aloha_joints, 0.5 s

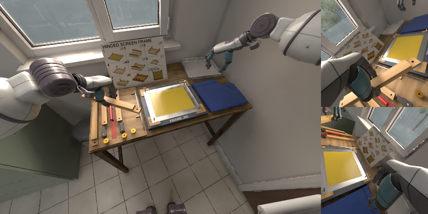R joints 114 70 -97 95 107 -51 -30, 728 -400 223, -1 0 -100, 68 74 -1, 50, tips 22 23 153, 30 93 155, 6 93 154. L joints 72 63 -55 132 53 -70 39, 587 183 194, 0 0 -100, -90 44 0, 24, tips 22 -33 153, 30 -77 155, 6 -77 154. Torso joints 485. Base. Head -8 54. Camera 186 -10 640, 59 -8 -80, -13 -99 0
[1.262, 1.098, -0.966, 2.302, 0.931, -1.217, 0.672, 0.20, 0.022, -0.033, 0.153, 0.030, -0.077, 0.155, 0.006, -0.077, 0.154, 1.982, 1.227, -1.692, 1.658, 1.872, -0.894, -0.516, 0.42, 0.022, 0.023, 0.153, 0.030, 0.093, 0.155, 0.006, 0.093, 0.154, 0.485, 0.000, 0.000, 0.000, -0.134, 0.935]

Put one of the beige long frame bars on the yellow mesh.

[1.471, 1.000, -1.176, 2.262, 0.901, -1.237, 0.806, 0.08, 0.025, -0.064, 0.143, 0.029, -0.056, 0.147, 0.006, -0.068, 0.150, 1.983, 1.228, -1.691, 1.659, 1.872, -0.894, -0.516, 0.42, 0.022, 0.023, 0.153, 0.030, 0.093, 0.155, 0.006, 0.094, 0.154, 0.484, 0.000, 0.000, 0.000, -0.133, 0.935]
